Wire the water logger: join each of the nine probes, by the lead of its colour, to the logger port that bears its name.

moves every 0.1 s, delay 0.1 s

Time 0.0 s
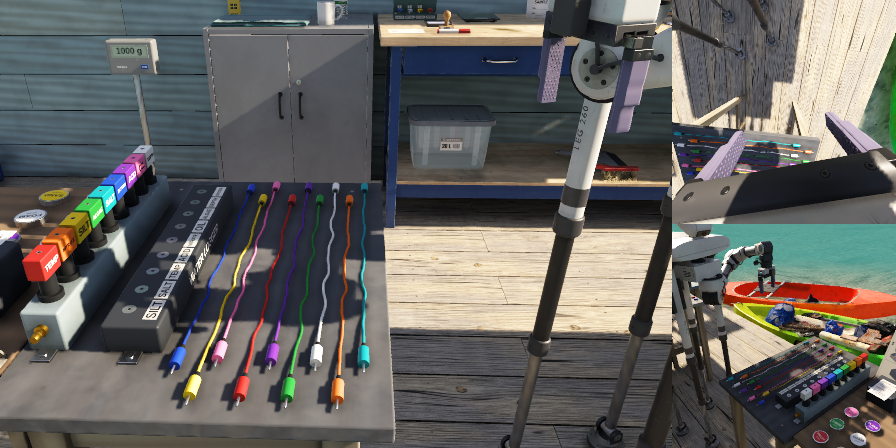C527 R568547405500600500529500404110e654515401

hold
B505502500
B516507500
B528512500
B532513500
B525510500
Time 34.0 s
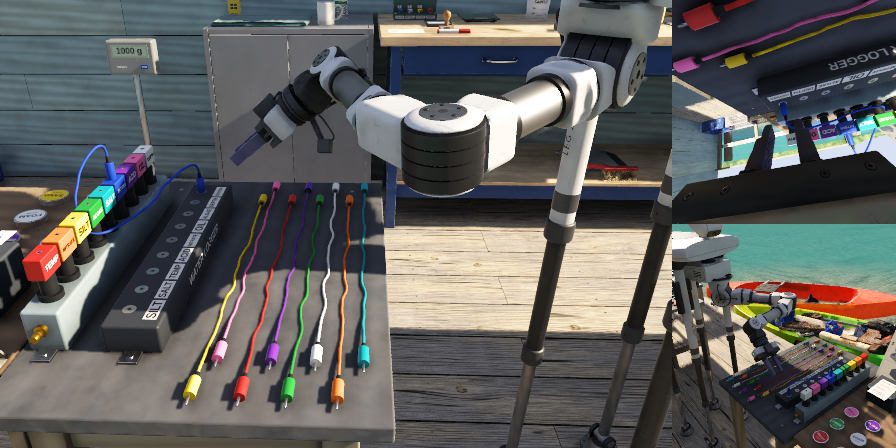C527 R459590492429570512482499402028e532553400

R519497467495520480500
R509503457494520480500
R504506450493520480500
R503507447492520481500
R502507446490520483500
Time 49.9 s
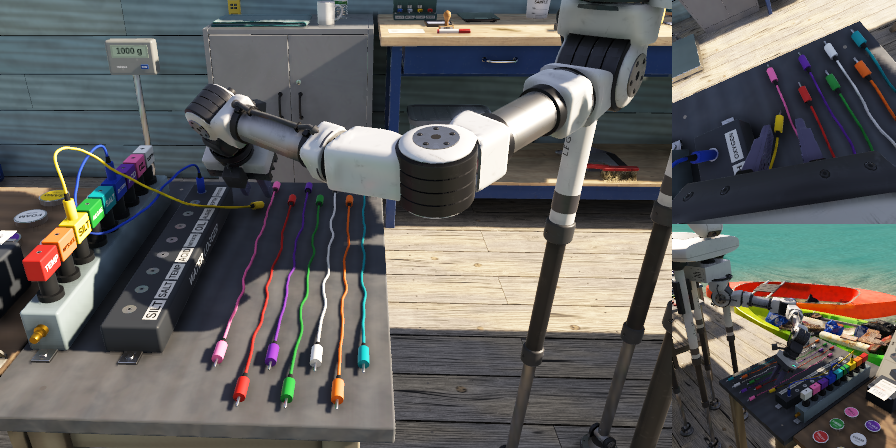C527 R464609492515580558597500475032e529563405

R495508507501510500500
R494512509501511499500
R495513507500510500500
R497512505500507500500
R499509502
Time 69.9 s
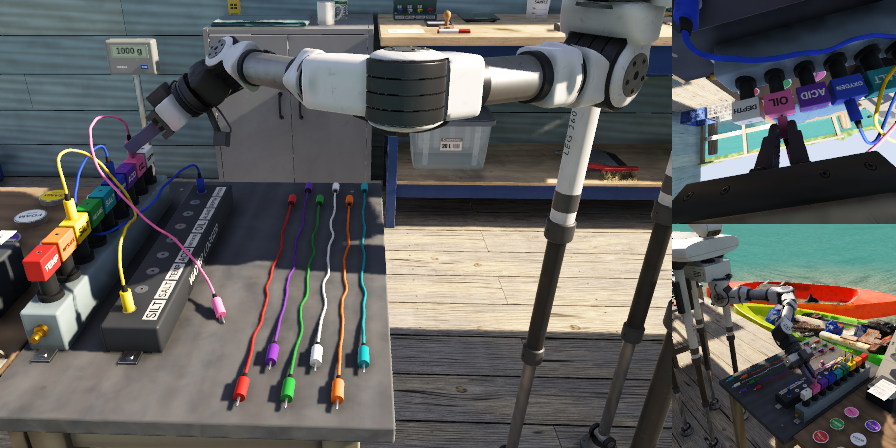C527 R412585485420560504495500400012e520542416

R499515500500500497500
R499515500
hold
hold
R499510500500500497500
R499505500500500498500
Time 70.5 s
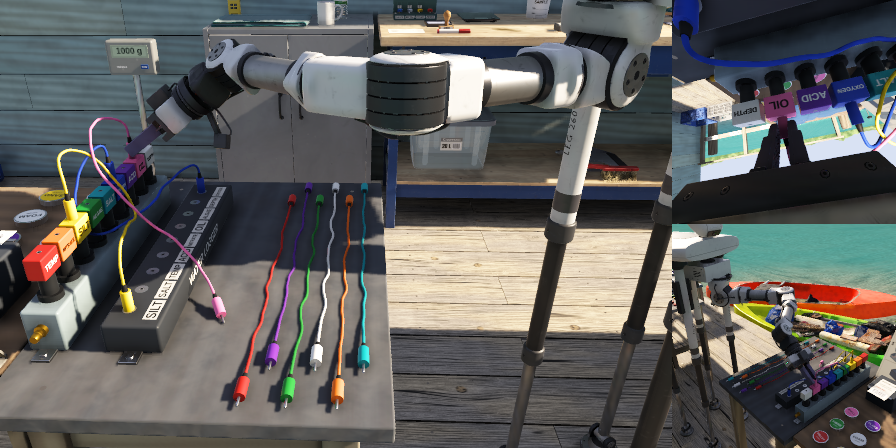C527 R412585485420560504495500400012e520543416

R499502500500500499500
R499499500e499495502
R499499500500500500500
hold
hold
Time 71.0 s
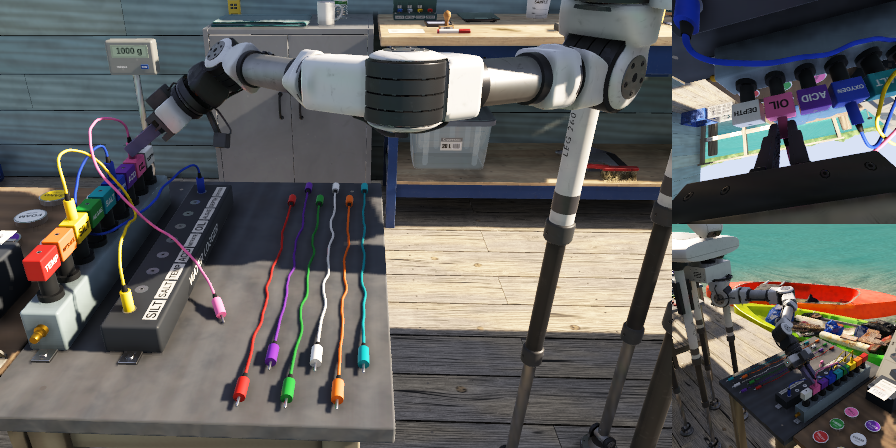C527 R412585485421561504495500400012e520542416

R500499500500500500516
hold
hold
hold
R501499500
R510493500
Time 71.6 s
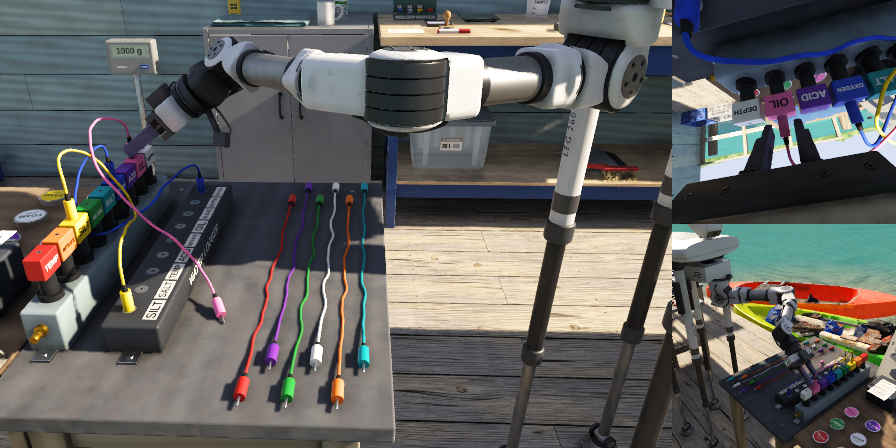C527 R412585485421561505495500400028e520542416

R522484499
R535474498e515482481
R543468497e519477478
R548466497499500500500e521475479
R548466498499501499500e522475481
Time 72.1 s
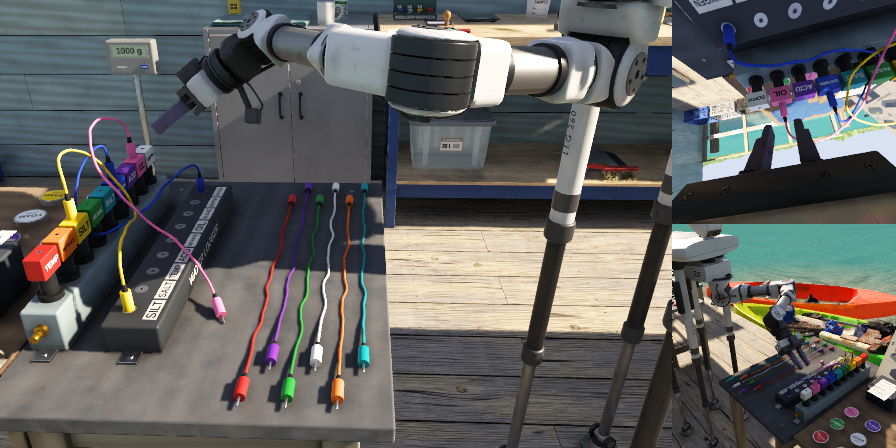C527 R431570484420560504495500400028e528532406

R548468499499505494500e523474483
R547471500499509488500e524475484
R544475499498513483500e522478487
R541479498496517480504e518483490
R535488493495518479500e513491492
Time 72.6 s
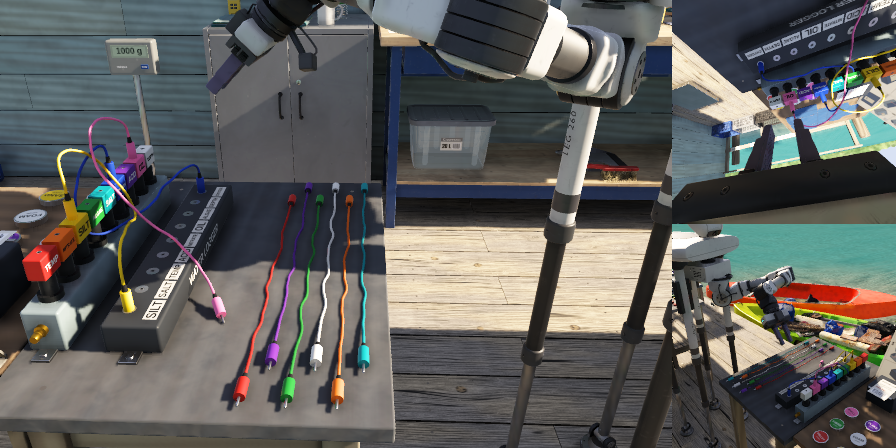C527 R455555483437576515476499403028e540520398

R529498486494518479500e508499494
R521510479493519479500e503506495
R514520473492519480500e499510497
R507528467490518481500e496511499
R504533463489518482500e493511502
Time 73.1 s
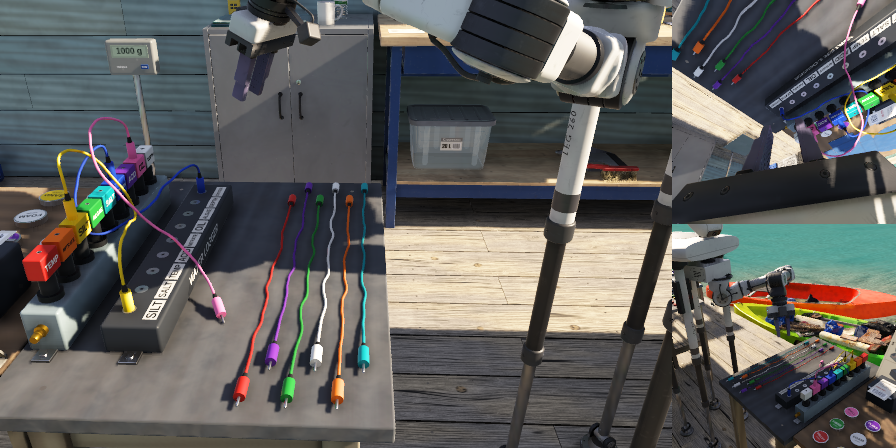C527 R465562470474595517445499417032e541523396

R502535461488518483500e491509504
R501535460486517484500e490507506
R501534460485517485500e489505508
R500533459485518486500e489504509
R498532459484518488500
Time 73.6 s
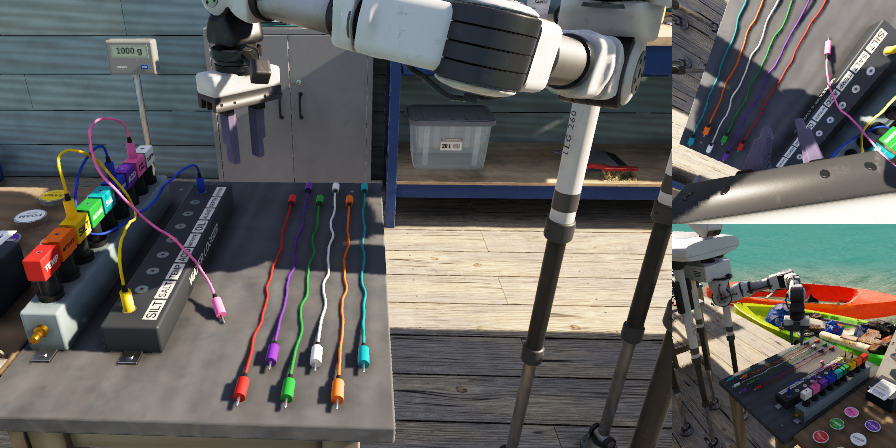C527 R465581448505600495420500440032e536527399

R497531458482517489500
R495530458481517490500
R493528457481518491500e491502509
R490526456481518493500e491501509
R487524458482517495500e492502508
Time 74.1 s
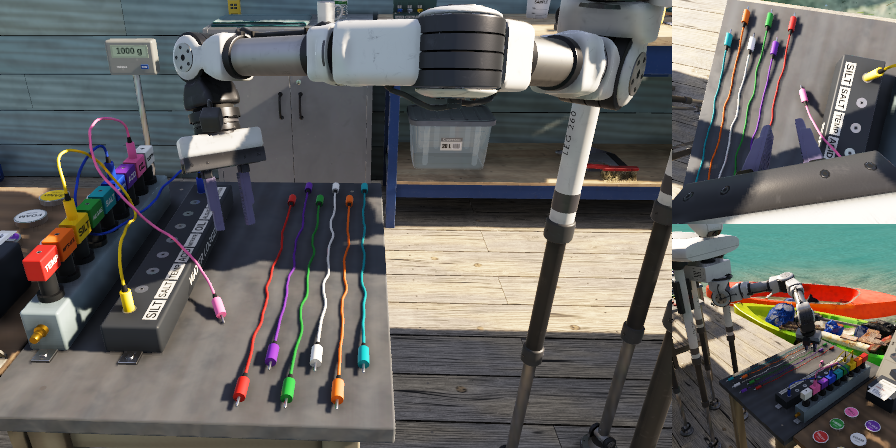C527 R462598425514590458405500469032e531530404

R488524466485513496500
R491524475488510498500
R495520487493506500500
R498513495
R499507499
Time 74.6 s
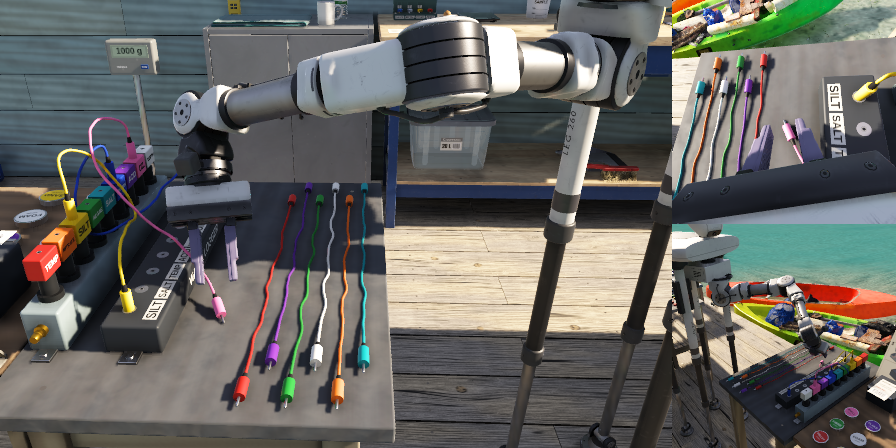C527 R458609414510580441401500484032e528534406

R499503500500501500500
hold
hold
hold
R500503501500494500496
R499507502500489500500
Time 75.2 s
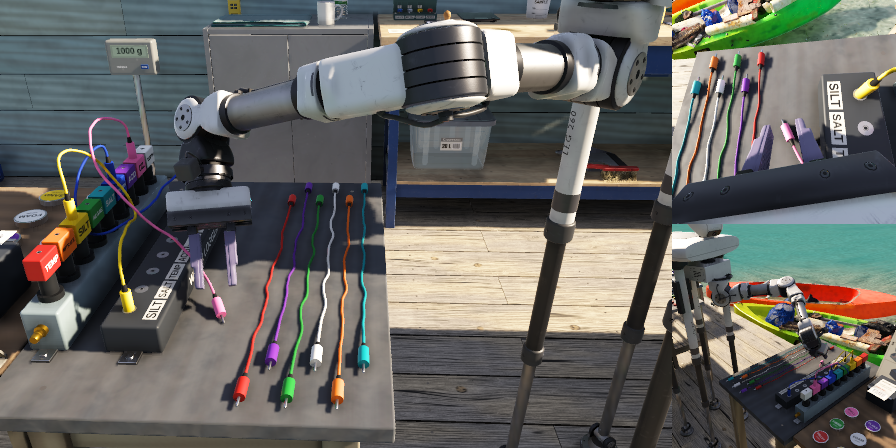C527 R458609414510580441401500484032e527535406

R498511503500487501500
R499513503500487500500
R500512502500491500500e493509508
R500510501500495500500e496505505
R500505500
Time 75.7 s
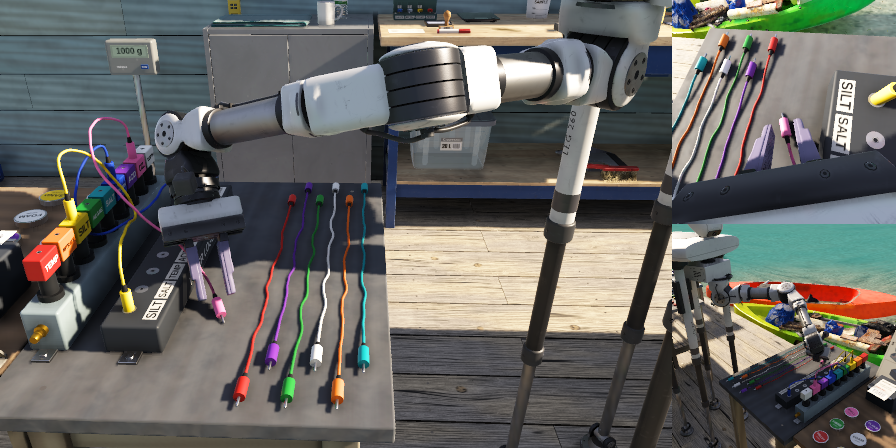C527 R458616415522580444407500464028e523541411

R500502500
hold
R500500500500500500484
hold
hold
hold
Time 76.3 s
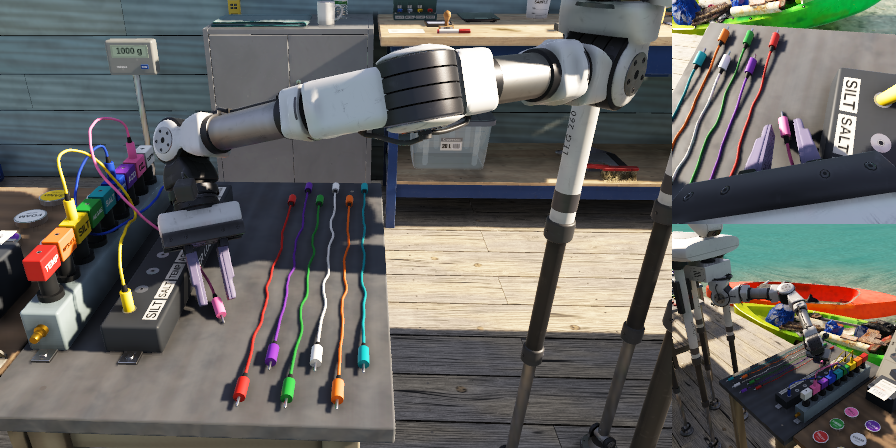C527 R458616415522580444407500463021e523541411

hold
hold
hold
R500503500
R500506500
R500507500
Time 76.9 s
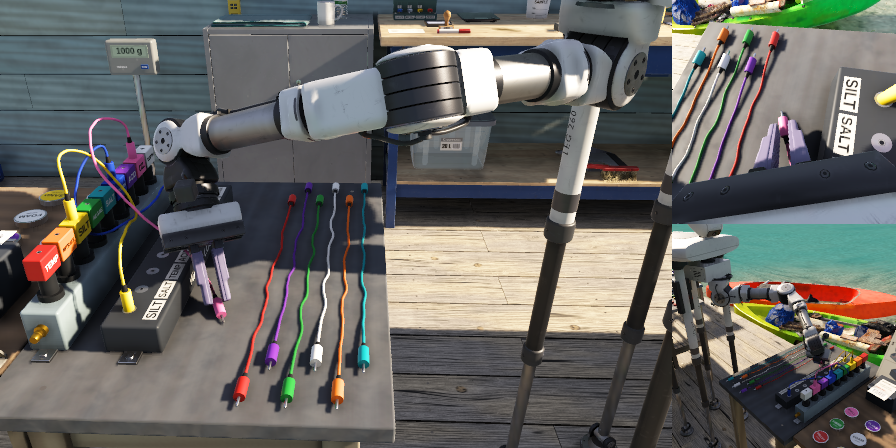C527 R458617415522580444407500463014e523542411

R500507500
R500508500
R500510500
hold
R500506499500501500493
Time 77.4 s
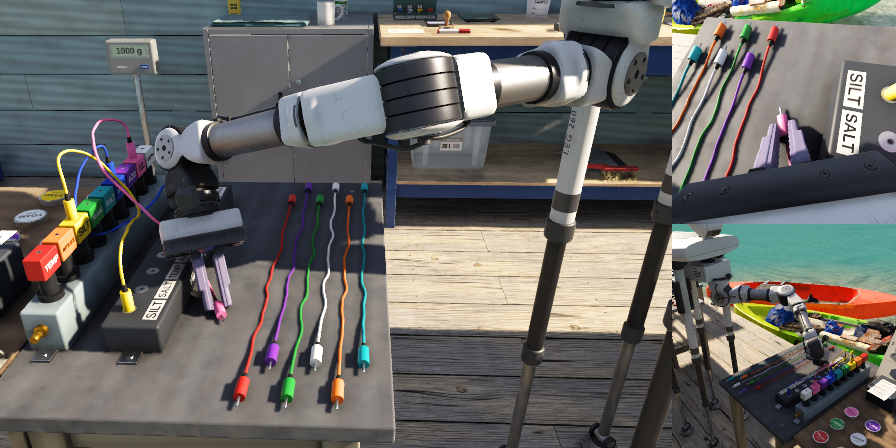C527 R458619415522580444407500463014e523543411

R500506499501501500493
R500506499501500500493
hold
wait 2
R500494500501499501500
R500481503503498502500
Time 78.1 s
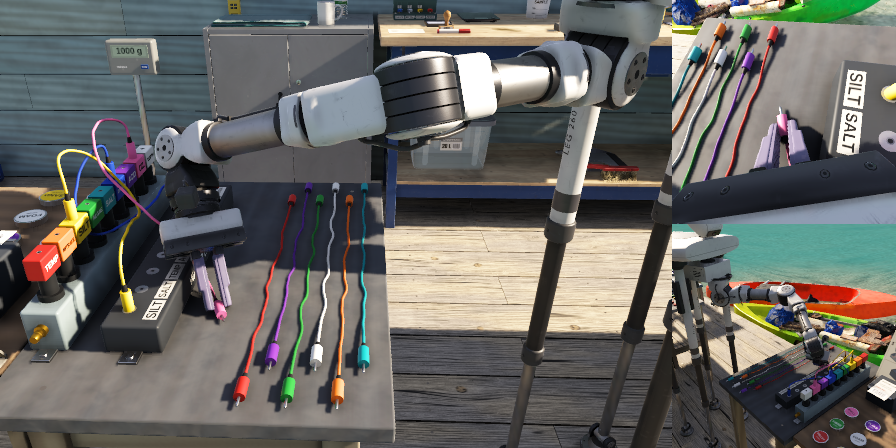C527 R458619415522580444407500463013e523543411

R502470510509493505500e509481490
R505468518515488507500
R505474521518485509500
R504482522519484511500
R503485523518484512500
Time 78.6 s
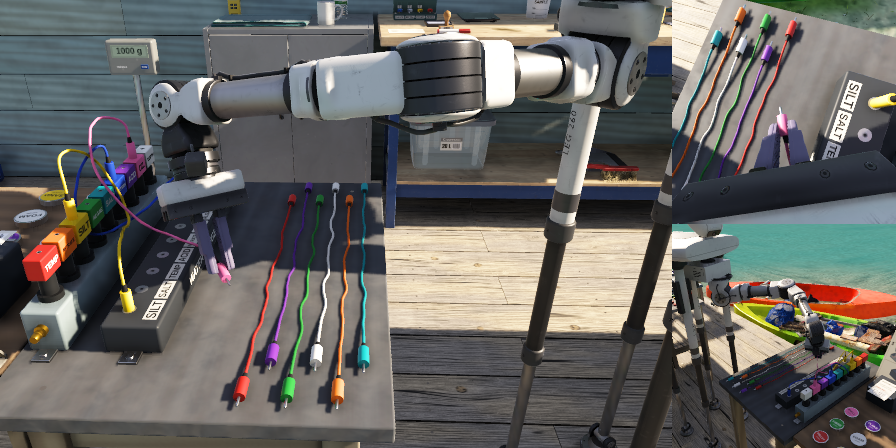C527 R460605423520593468416499446013e531537402

R503484522517485513500
R502484522516485514500e524502478
R501484522515484515500e526503478
R500484521514484516500e526506479
R498485521513485517500e525508481
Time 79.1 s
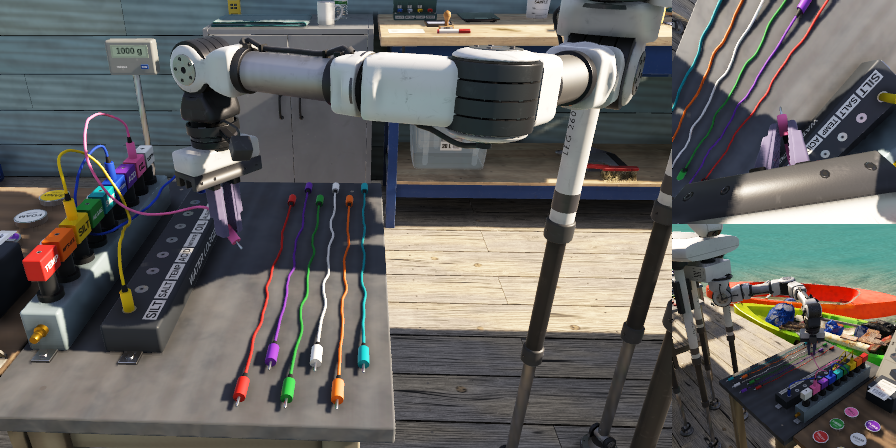C527 R460596435498600501435500424013e543539391

R496486521512485518500e523508484
R494486520511484519500
R491486520510484519500
R488487520509485520500
R483489520507485521500
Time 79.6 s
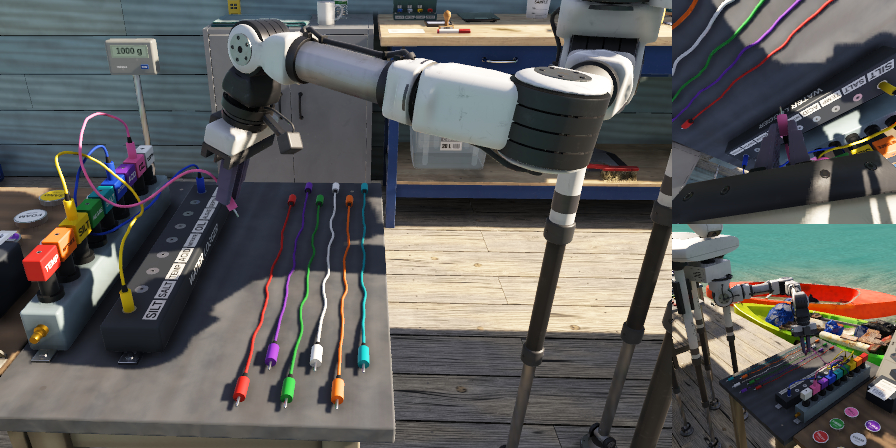C527 R457588446462591516461500408013e554544384

R478491520506485521500
R470495521505484521500
R464501521504485521500
R464512519503488519500
R468521514502490515500
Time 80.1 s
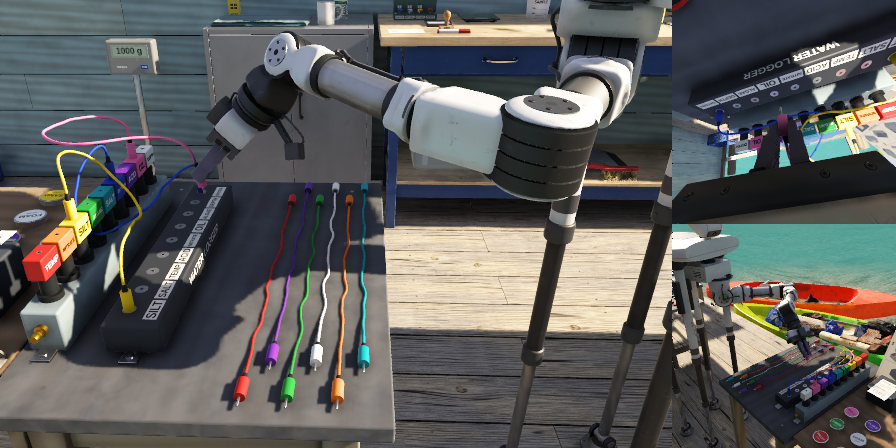C527 R443585457428568509487500401013e547554388

R478523508501494509500e487523512
R489520503
R496515499
R499510499
R500505500
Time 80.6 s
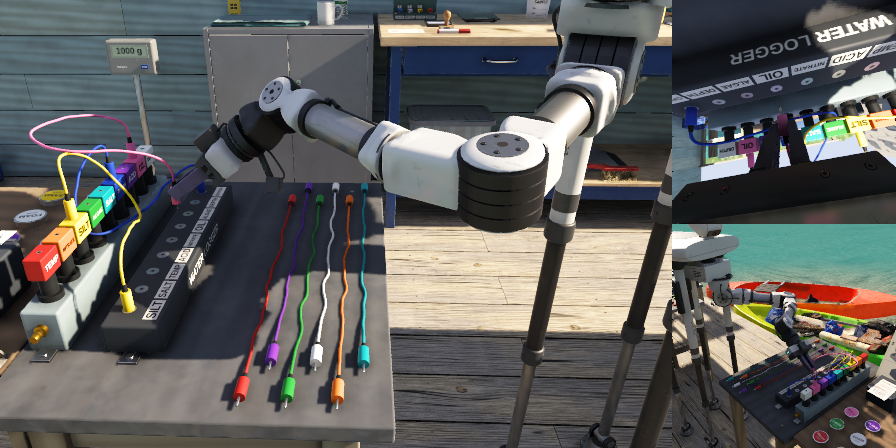C527 R435595460420560505494500400013e544562391

R500502500
hold
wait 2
R500505500
R500510500
R500511500
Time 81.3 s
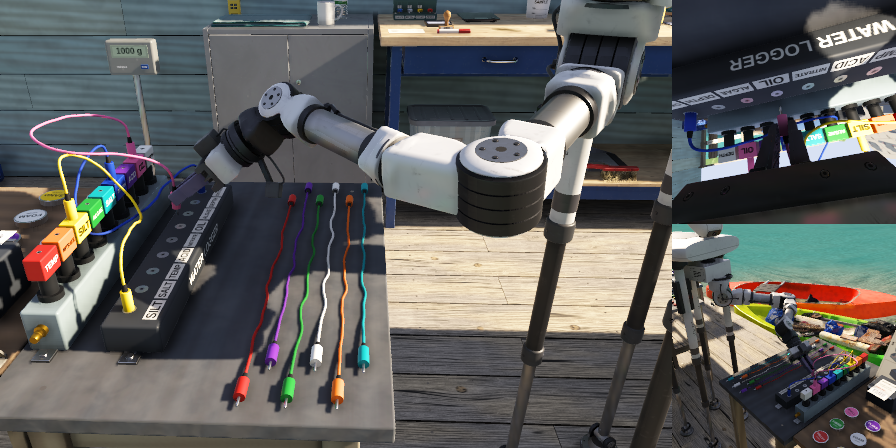C527 R435597461420560505494500400013e544564392

R500508500
R500507500
R500507500
R500508500
R500508500
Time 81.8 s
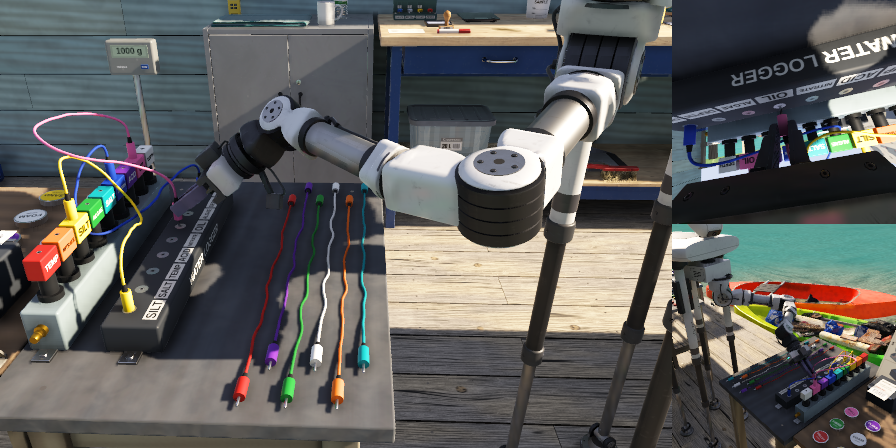C527 R435601461420560505494500400013e544566392

R499509500
hold
hold
R499507499e499500501
R498511499500499499500
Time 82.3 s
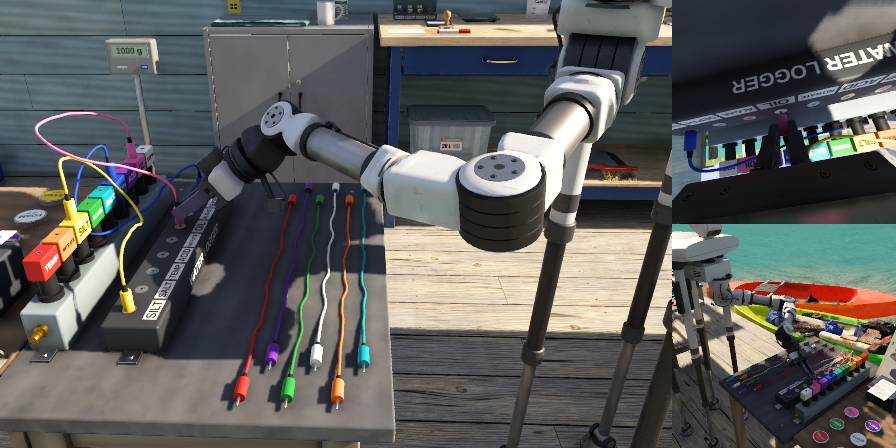C527 R435603461420560505494500400013e544567392

R498514499500499497500
R498517499500500496500
R498518500
hold
hold
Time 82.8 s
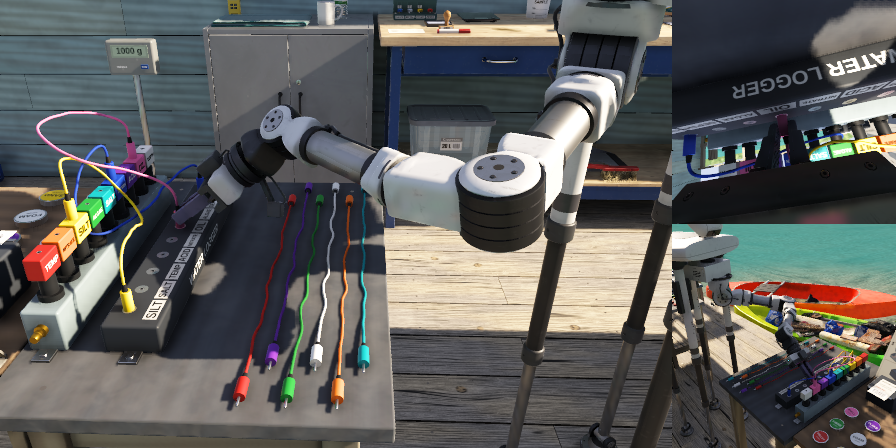C527 R435605461420560505494500400013e544568392

R499510499
R499505499499500499500
R499501500
R499499500500500500500
R499498500
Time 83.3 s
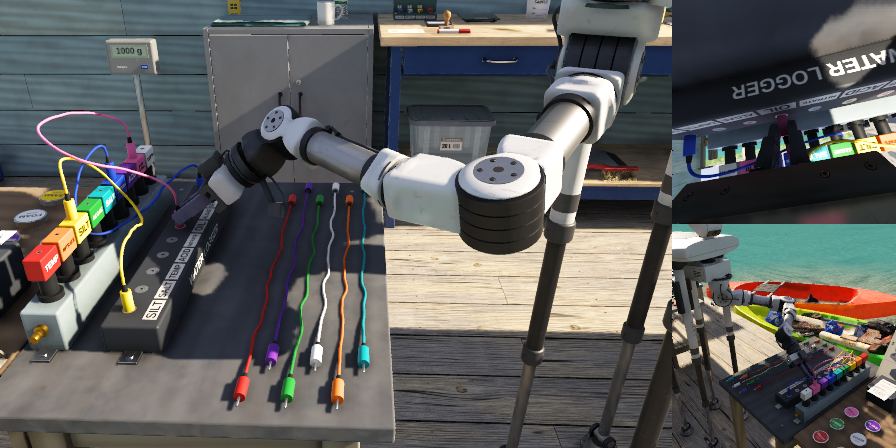C527 R435605461421561505494500400013e544568392

hold
hold
R499498500500500501515
hold
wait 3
R500500500
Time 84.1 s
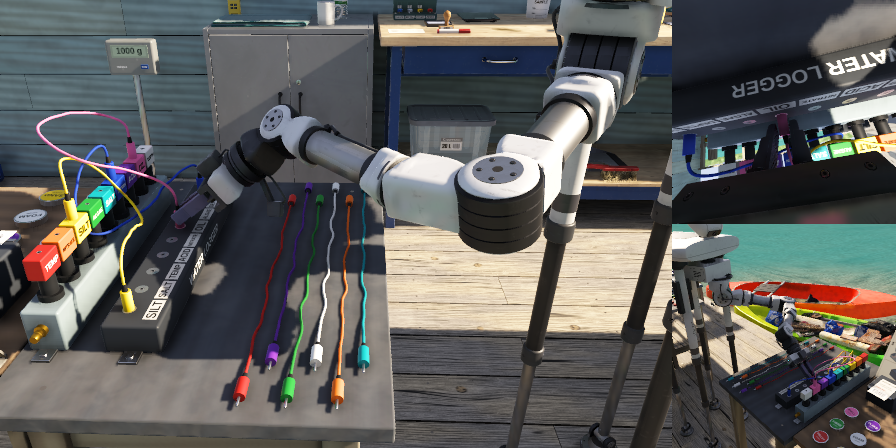C527 R435604461420560505494500400027e544568392

R506496500
R517488499e508491492
R529479498e514485487
R540472498499500499500
R542472498499505494500
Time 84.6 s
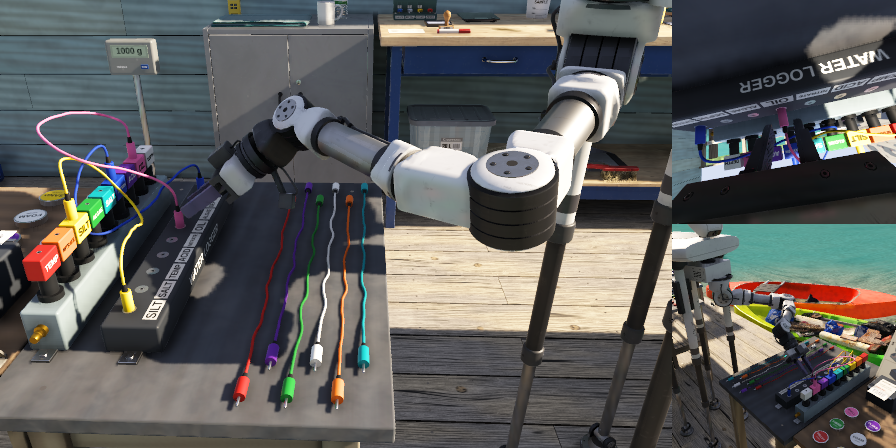C527 R444598460420560505495500400028e550563387

R537479496498513486500
R530487492497518481504
R525492487496520480500
R520497480495520480500
R516501473494520480500e508474497
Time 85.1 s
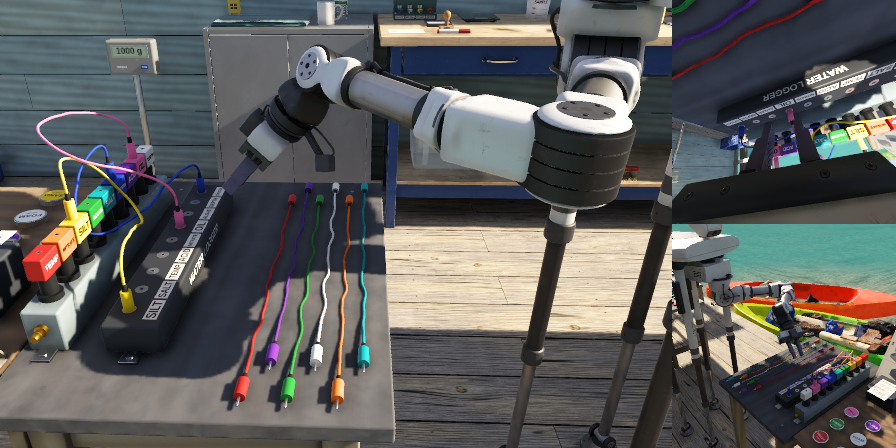C527 R461589455442579519468499405031e560545381

R512504467492520481500e502480500
R509506463491520482500e497487502
R507507461490520483500e491491505
R507507460488520484500e488489507
R507507459487520485500e487487508
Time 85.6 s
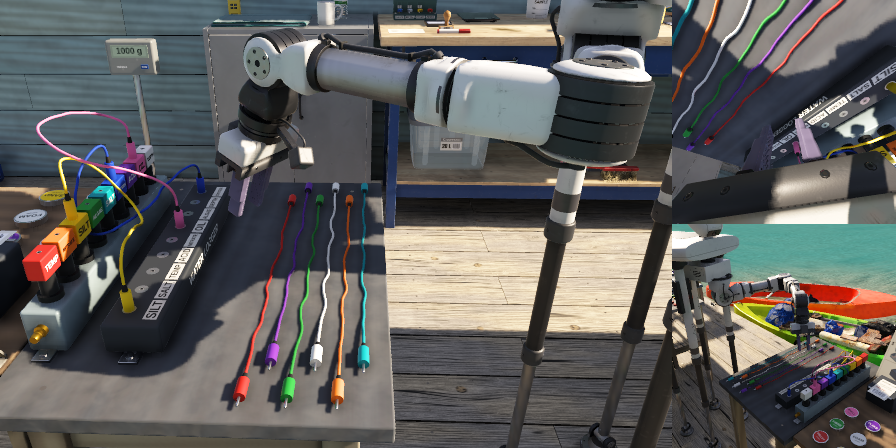C527 R466592436478596518436500423032e558537382

R506507459486519486500
R505507458485519488500
R505507457484520489500
R505507456483519490500e490487508
R504507457482519491500e493486507
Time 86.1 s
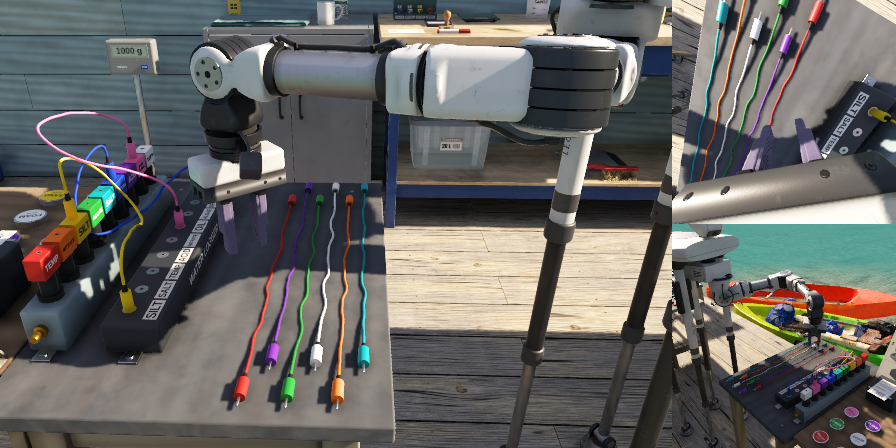C527 R469596413504600493412500452032e551532386

R503508457481519493500e495489505
R502509457481520494500e498492503
R501509457481519495500e501494501
R501510459481519497500e504494499
R500511463483517498500e506495498
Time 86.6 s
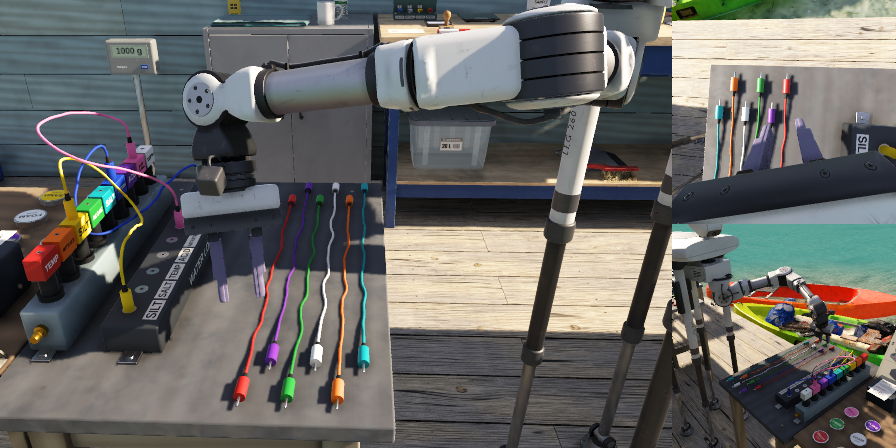C527 R470601389506590457401500486032e551527388

R500514469486514499500e506499497
R500516479490510500500
R500514490495505501500
R500510497
hold
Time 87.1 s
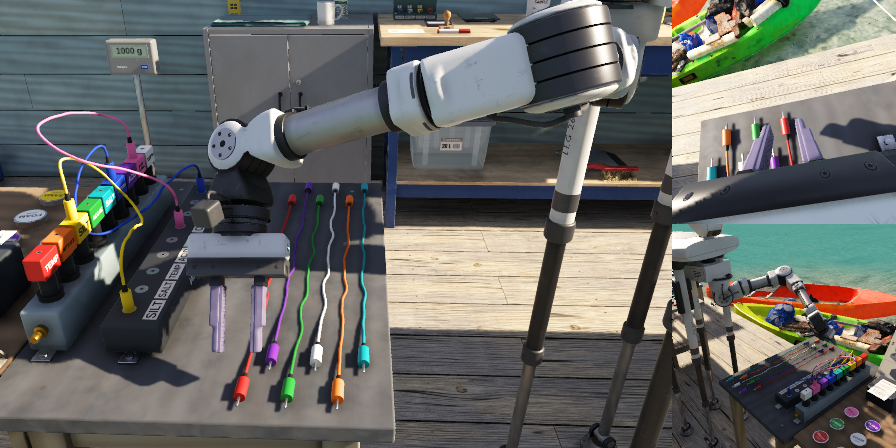C527 R470608378497580440400500506032e553529386

hold
hold
hold
hold
R501509497500500500496
R502518495499501500500
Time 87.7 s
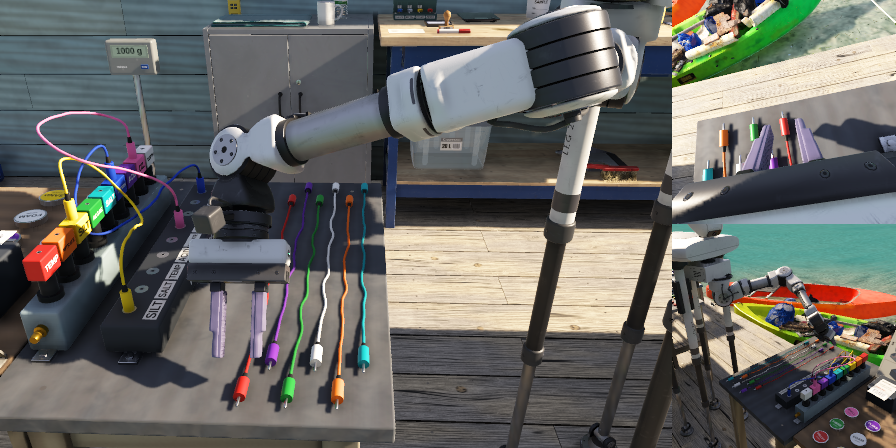C527 R470610377496580440400499505032e553530386

R502521495
R501519498
R500515499
R500511500
R500506500
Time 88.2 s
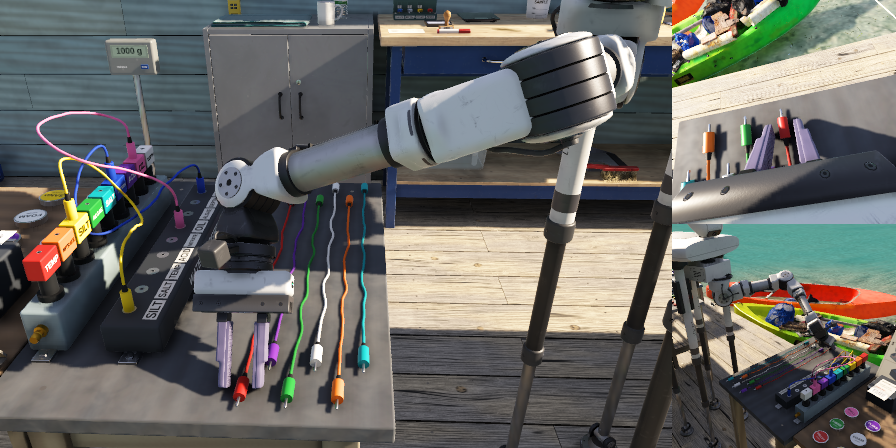C527 R471619376496579439400500506027e552535385

Re498500501
hold
R500504500501500499472
hold
hold
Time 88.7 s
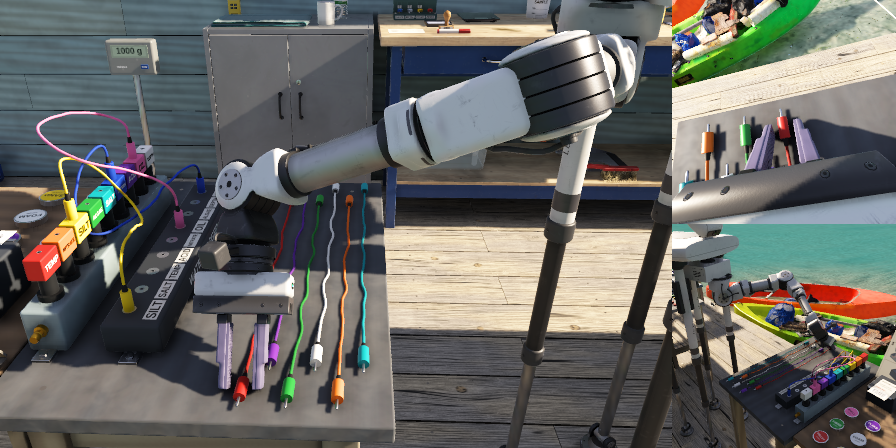C527 R471619376496579439400500506027e551534386

hold
hold
hold
hold
hold
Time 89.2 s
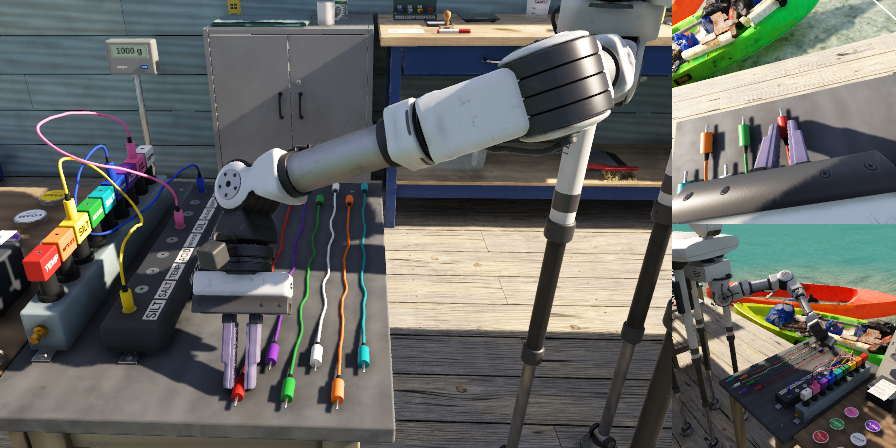C527 R470619376496579439400499506012e551534386

hold
R502504500
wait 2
R502492500
R502480501502498499500
R501472505508492500500
R503473509514485501500e503491500
R502475510517481502500e503493500
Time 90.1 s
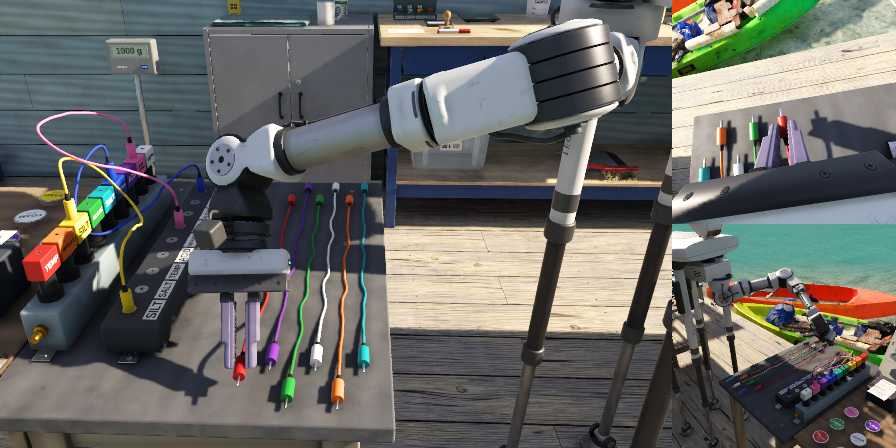C527 R471609378502586449400500494012e553530385

R501475511517481503500
R500475511517481504500
R498475510517481505500
R496475508516481506500
R494475508516481507500
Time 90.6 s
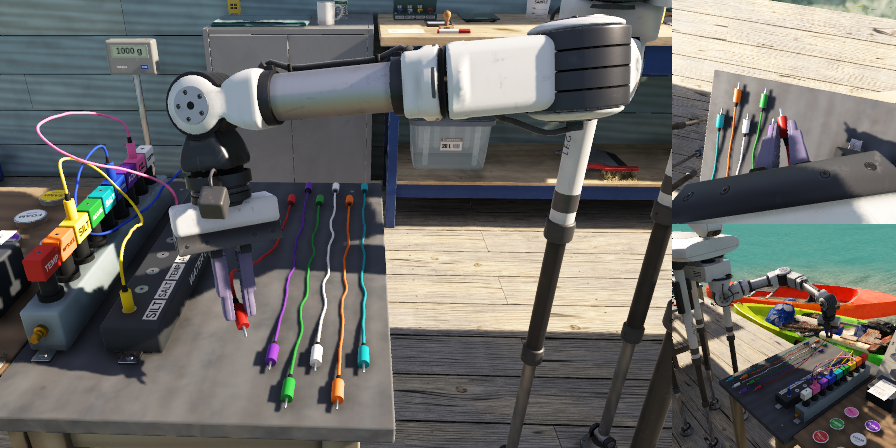C527 R471595383508598481409499459012e556530384

R492475508515480508500e507499497
R491475506514480510500e508498496
R488475505513481511500e511501495
R486475505513481512500e511502495
R485475504512481513500e511500495
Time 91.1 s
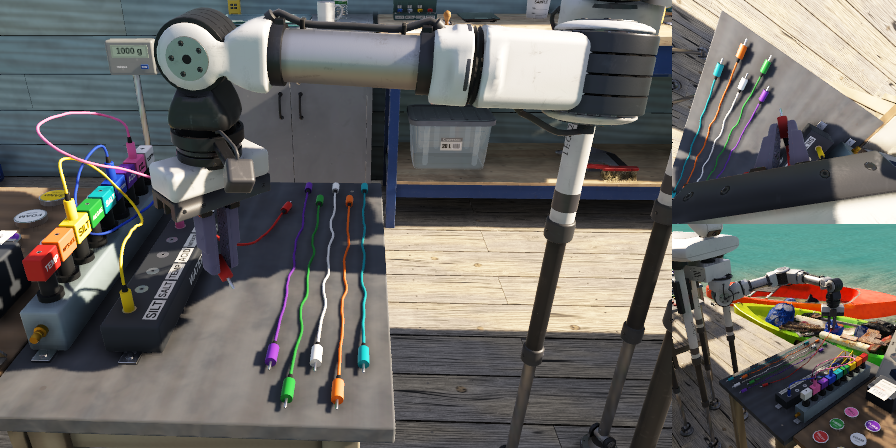C527 R465581386491599508430500429012e560530382

R483475503511481514500
R479476504510481515500
R474477506509482516500
R467478508508482517500
R462478510508482517500e499502500
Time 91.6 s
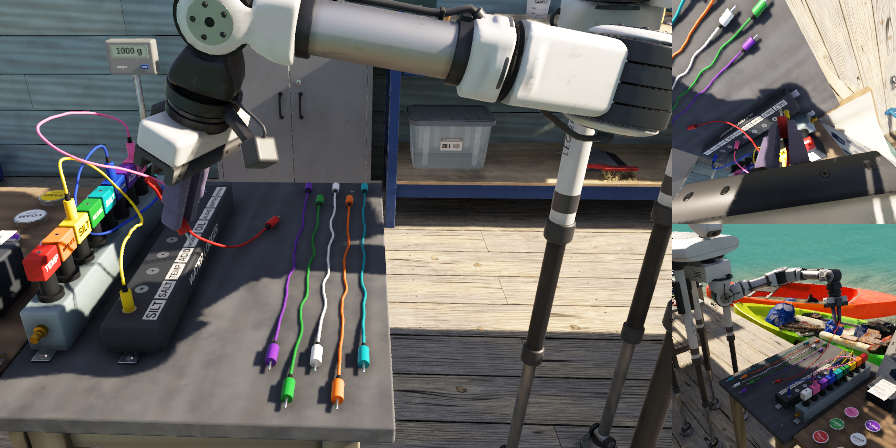C527 R452568389460590517459499409012e565532380

R454481515506484518500e491501503
R447484518504485518500e481501507
R443488520504487517500e476504510
R442492520503488517500e471504513
R444500519502489516500e470506515
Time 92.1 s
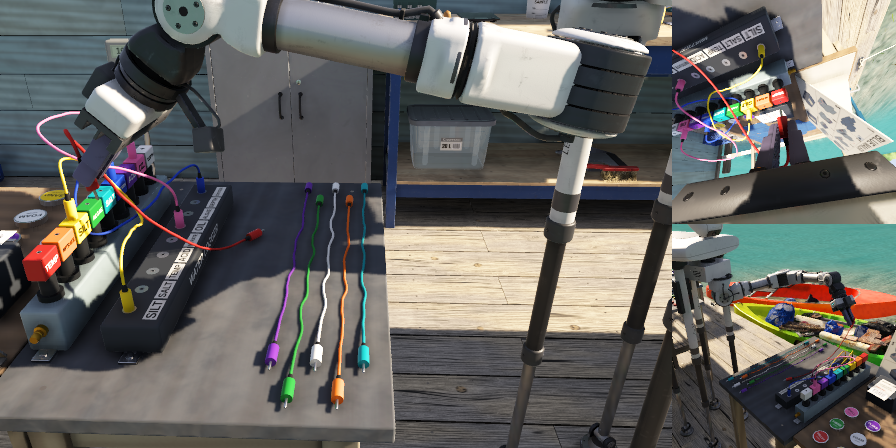C527 R424560398430571511485501401012e554533384

R449509517500491514500e469509516
R463522511500494509500e477514512
R478532506500497505500e485517507
R489532501
R495524500
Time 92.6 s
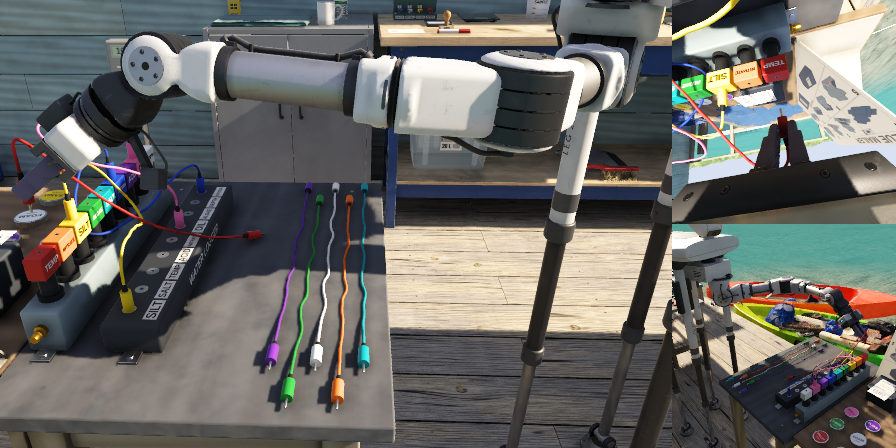C527 R407571404420560505495500400012e544540390

R498515500
R500509500
hold
R501502500
hold
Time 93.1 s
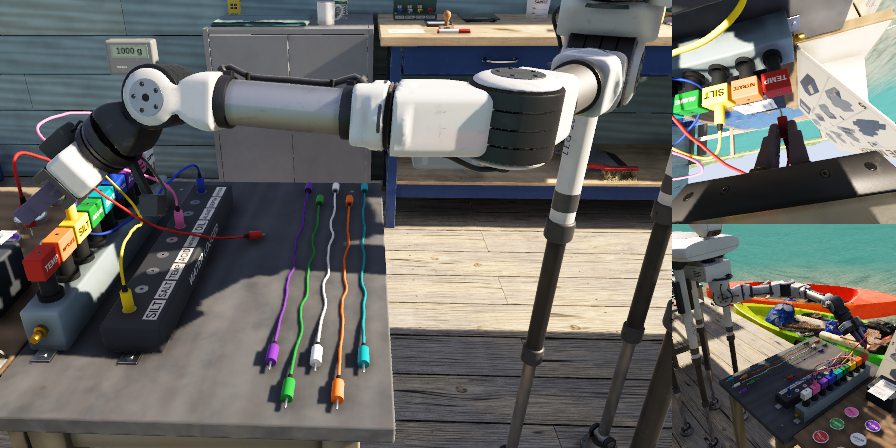C527 R407576404420560505494500400012e544543390

R500500500
hold
hold
R500500500
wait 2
R500502499
R500504498
R501507498
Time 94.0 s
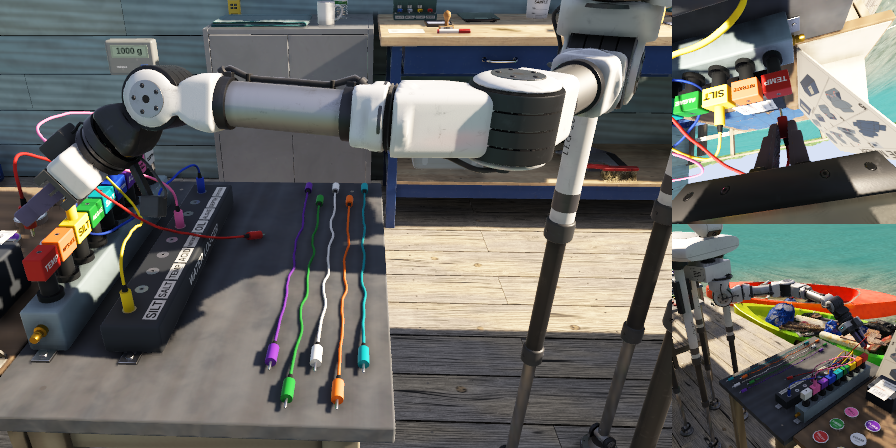C527 R407577404420560505494500400012e544543390

R501508499
R500508500
R499508500
R500507500
R500507500
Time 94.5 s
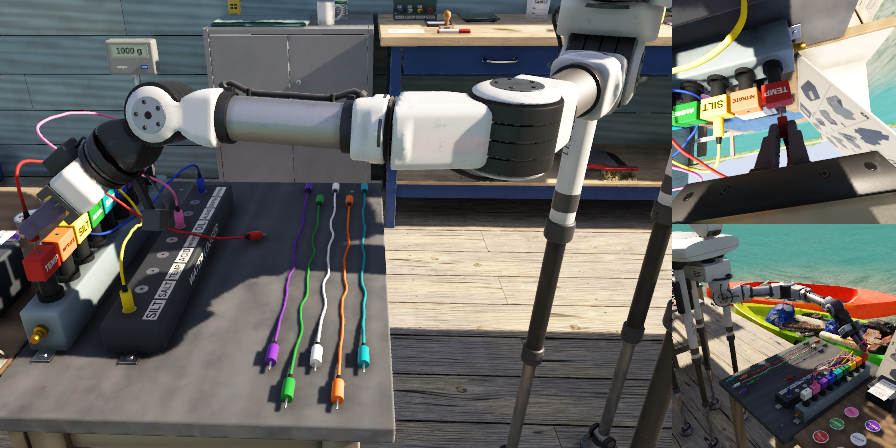C527 R407581403420560505494500400012e544546390

R500507500e501499500
R500508500e500499500
R500508499e500502500
hold
hold
